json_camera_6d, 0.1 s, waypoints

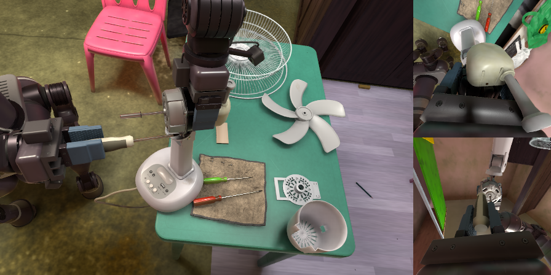R -187 9 451, 96 -13 26, -28 -65 71, 25. L -16 -55 490, -14 70 70, 28 71 -65, 74. Camera 1447, 10 -51 -86
{"right": {"position": [-0.187, 0.009, 0.451], "rotation": [-0.074, 0.748, 0.660, -0.277, -0.651, 0.707], "gripper": 0.025}, "left": {"position": [-0.016, -0.055, 0.490], "rotation": [0.951, -0.100, 0.294, 0.275, 0.710, -0.648], "gripper": 0.074}}

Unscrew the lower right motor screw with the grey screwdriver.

{"right": {"position": [-0.183, 0.006, 0.452], "rotation": [0.011, 0.901, 0.434, -0.278, -0.414, 0.867], "gripper": 0.000}, "left": {"position": [-0.022, -0.054, 0.487], "rotation": [0.949, -0.072, 0.308, 0.265, 0.712, -0.650], "gripper": 0.065}}
